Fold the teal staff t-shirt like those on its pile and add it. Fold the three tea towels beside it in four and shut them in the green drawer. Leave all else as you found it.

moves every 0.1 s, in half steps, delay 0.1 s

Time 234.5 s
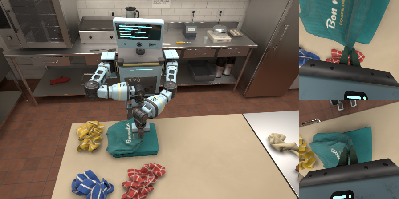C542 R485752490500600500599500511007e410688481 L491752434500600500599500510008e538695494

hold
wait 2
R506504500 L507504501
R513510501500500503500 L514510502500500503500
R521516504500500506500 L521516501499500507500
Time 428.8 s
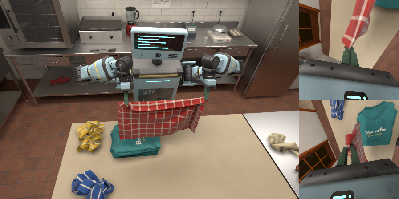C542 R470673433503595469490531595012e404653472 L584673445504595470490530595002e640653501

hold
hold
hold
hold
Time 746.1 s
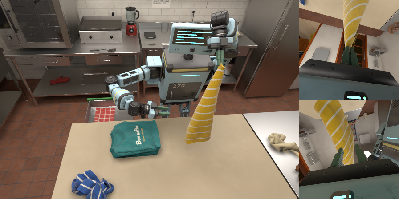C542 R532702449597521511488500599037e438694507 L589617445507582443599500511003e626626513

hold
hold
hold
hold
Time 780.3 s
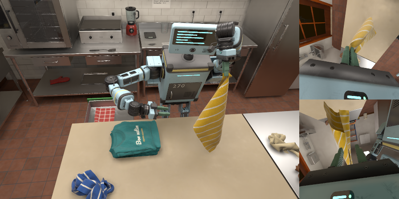C542 R533703449597521511488500599037e438694507 L599630442515591461495540591003e629630508

L514500500508516486500e489494509
L517504497508514486500e489498503
L516498498505514486500e489496506
L516502498507514487500e492498503
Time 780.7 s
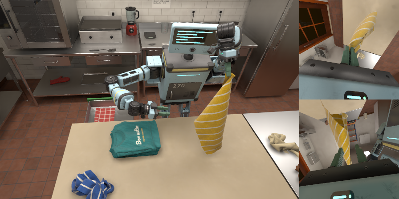C542 R532702449597520511488500599037e438694507 L603629442521591463509535593003e627628510

L516500498508514486500e487500505
L516498498507514484500e490498504
L515502495507514484500e493502502
L517502497508516486500e494500503
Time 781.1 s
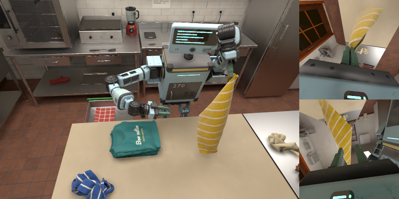C542 R532702450597521511488500599037e438694507 L606630441527590466524528593003e624628511

L516500498508514486500
L516500498507514487500
L514500497505514486500
L517500497507514484500
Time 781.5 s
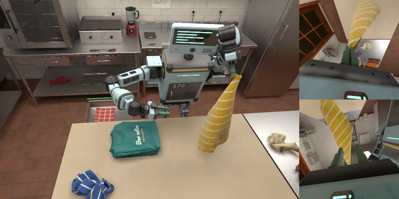C542 R532702449597520511488500599037e438694507 L610630440533588467537520591003e623628511

L516500498508516486500
L514500497507514487500
L516500498505514486500
L516500498507514484500
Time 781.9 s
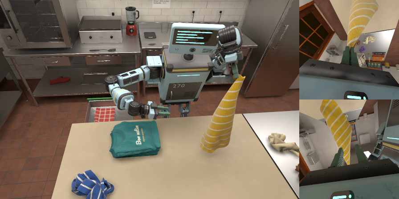C542 R532702449597521511488500599037e438694507 L613630440539586468548511587003e624628510

L517500497508514486500
L515500495508514486500
L515500495507514487500
L514500497507516487500
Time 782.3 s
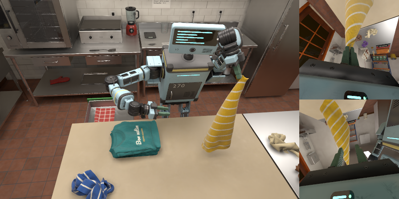C542 R532703449597520511488500599037e438694507 L617630439545583468560499580003e626628510

L516500498505514486500
L513500498505510489500
L508498497505508491500
hold
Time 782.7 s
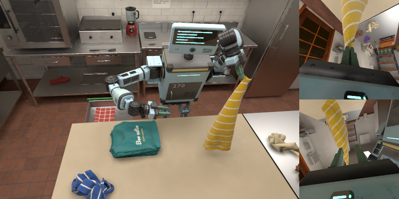C542 R533702450597521511488500599037e438694507 L620630439549581467566491575003e628627511

L500500500
hold
hold
hold
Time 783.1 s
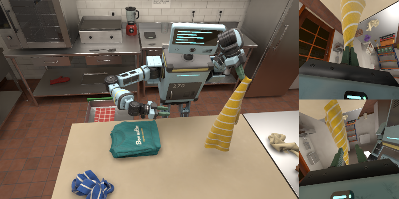C542 R532702449597521511488500599037e438694507 L620630438550580467566490574003e628628511

hold
hold
hold
hold
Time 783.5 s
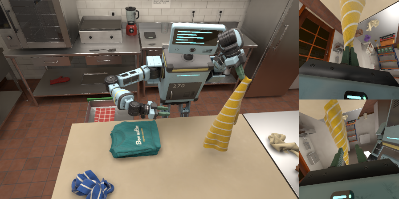C542 R532702449597521511488500599037e438694507 L620630438550580467566490574003e628628511

hold
hold
hold
hold
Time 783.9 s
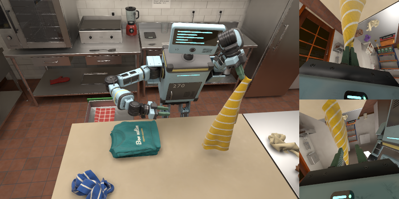C542 R532702449597521511488500599037e438694507 L620630438550580467566490574003e628627511

hold
hold
hold
hold
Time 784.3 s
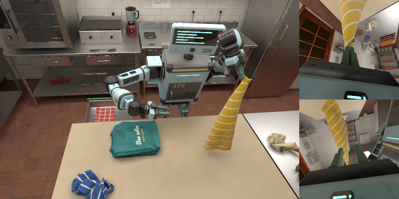C542 R532702449597521511488500599037e438694507 L620630438550580467566490574003e628628511

hold
hold
hold
hold
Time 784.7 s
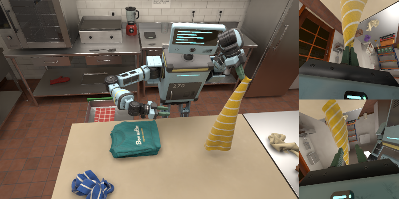C542 R532702449597521511488500599037e438694507 L620630438550580467566490574003e628628511

hold
hold
hold
hold
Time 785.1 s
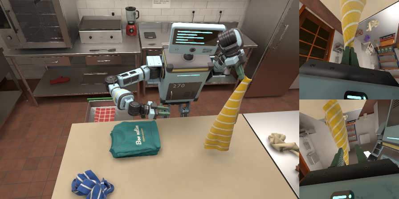C542 R532702449597521511488500599037e438694507 L620630438550580467566490574003e628628511

hold
hold
hold
hold
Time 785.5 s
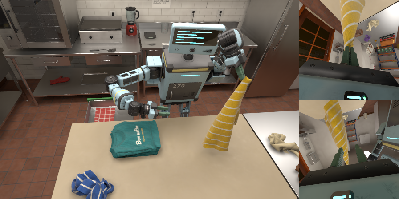C542 R532702449597521511488500599037e438694507 L620630438550580467566490574003e628628511

hold
hold
hold
hold
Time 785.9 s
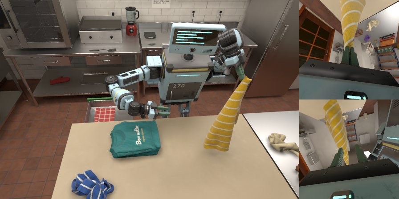C542 R532702449597521511488500599037e438694507 L620630438550580467566490574003e628628511

hold
hold
hold
hold
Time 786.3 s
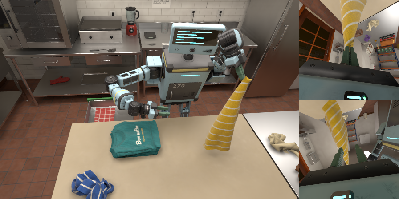C542 R532702449597521511488500599037e438694507 L620630438550580467566490574003e628628511

hold
hold
hold
hold
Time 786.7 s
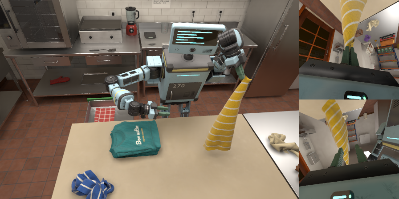C542 R532702449597521511488500599037e438694507 L620630438550580467566490574003e628628511

hold
hold
hold
hold
hold
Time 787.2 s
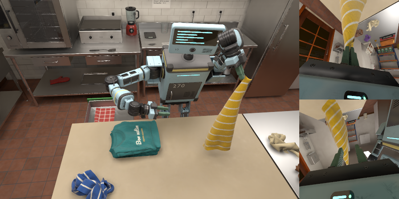C542 R532702449597521511488500599037e438694507 L620630438550580467566490574003e628628511

hold
hold
hold
hold
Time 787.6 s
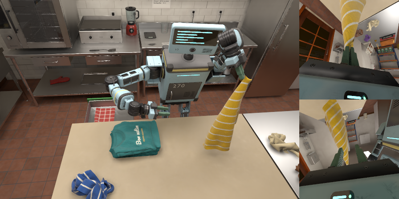C542 R532702449597521511488500599037e438694507 L620630438550580467566490574003e628628511

hold
hold
hold
hold
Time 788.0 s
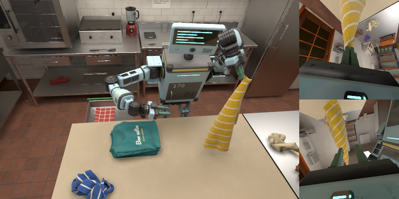C542 R532702449597521511488500599037e438694507 L620630438550580467566490574003e628628511

hold
R501506501 L496498502497498503500
R501514501 L492496503496496507500
R501524501 L489494503493494513500
R503530503e501522499 L485492505490492516500
R504532501e501528501 L485490505489490517500e497492511
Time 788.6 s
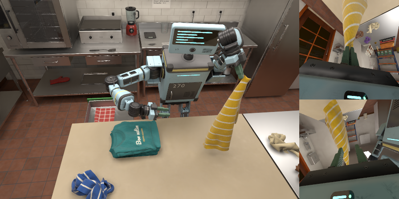C542 R533705450597521511489500599037e438695507 L618629439546582466565496576003e628627511

R504532501e501524501 L483490506489490517500
R503530503e501520501 L483488506489490517500
R503534503e501524501 L483492503492490517500
R504532501e501524501 L483490503489490517500
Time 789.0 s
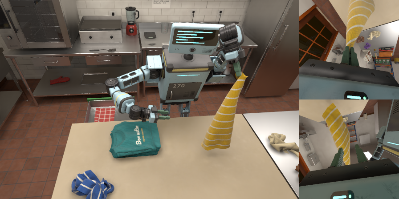C542 R534712450597521511488500599037e438701507 L614627440538584462558510581003e628626513

R503530500e503522503 L483490506489490517500
R503530503 L485490507491490519500
R504532504 L483488506489490517500
R506536503 L483492503490492516500
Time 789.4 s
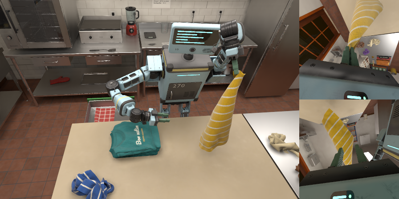C542 R534720451597521511488500599037e439706508 L610625441528586458548525584003e629624515

R504532501e502524504 L483490503489492517500
R501530501500502500500e502526504 L483488503491490519500
R503532503500502500503 L485488505491490519500
R503530503 L483488506489490517500
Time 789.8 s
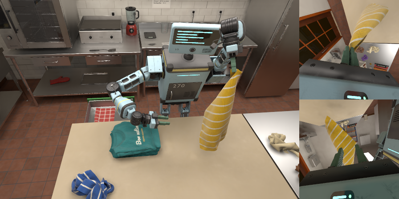C542 R535727451597521511489500599037e439710508 L607623442521586454539536585003e631623516

R503530503 L485488505489490517500
R506532503 L483490503490490516500
R504532501e507524501 L483490503490490516500
R503532503 L483490503491490519500
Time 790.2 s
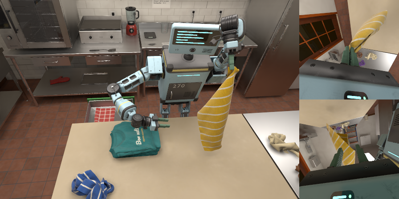C542 R536734452597521511489500599040e440713508 L603620443514585449527547584003e633622518

R503532503 L485488505491492519500
R504526501 L489490503492494514500
R501518501 L492492503493494510500
R500508500
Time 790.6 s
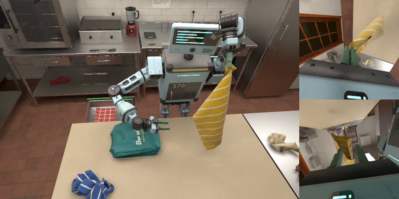C542 R537740452597521511489500599040e441717508 L600618444507582444515555582003e636621520

hold
hold
hold
hold
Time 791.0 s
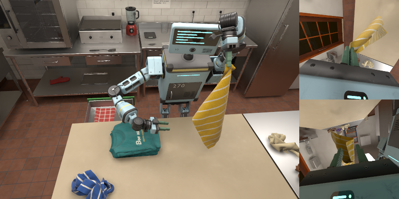C542 R537741452597521511489500599040e441718508 L599618444506582443512556582003e636620521

hold
hold
hold
hold
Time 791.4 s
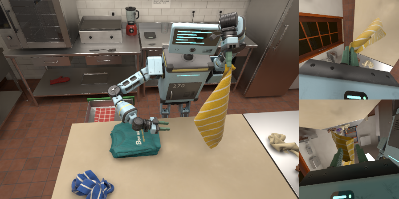C542 R537741452597521511489500599040e441717508 L600618444506582443512556582003e636620521

hold
hold
hold
hold
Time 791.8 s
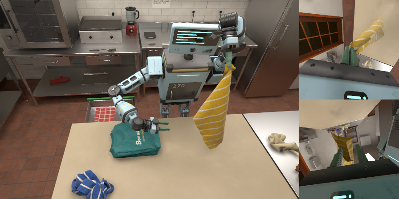C542 R537741452597521511489500599040e441717508 L600618444506582443512556582003e636620521

hold
hold
hold
hold
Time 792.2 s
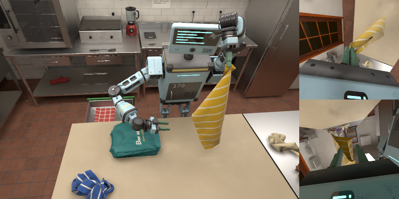C542 R537741452597521511489500599040e441717508 L600618444506582443512556582003e636620521

hold
hold
hold
hold
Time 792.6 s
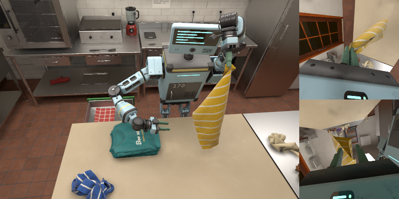C542 R537741452597521511489500599040e441717508 L600618444506582443512556582003e636620521

hold
hold
hold
hold
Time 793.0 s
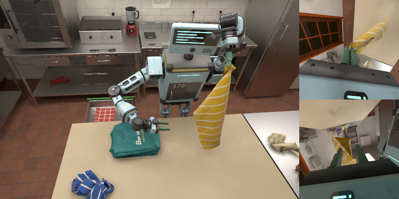C542 R537741452597521511489500599040e441717508 L600618444506582443512556582003e636620521

hold
hold
hold
hold
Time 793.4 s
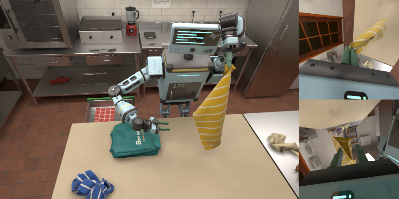C542 R537741452597521511489500599040e441717508 L600618444506582443512556582003e636620521

hold
hold
hold
hold
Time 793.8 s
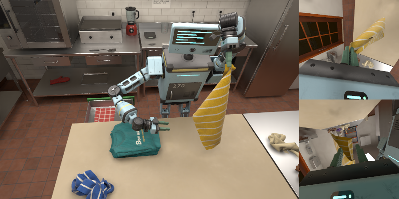C542 R537741452597521511489500599040e441717508 L600618444506582443512556582003e636620521

hold
hold
hold
hold
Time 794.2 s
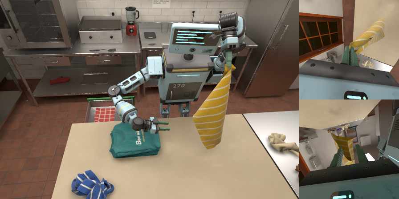C542 R537741452597521511489500599040e441717508 L600618444506582443512556582003e636620521

hold
hold
hold
hold
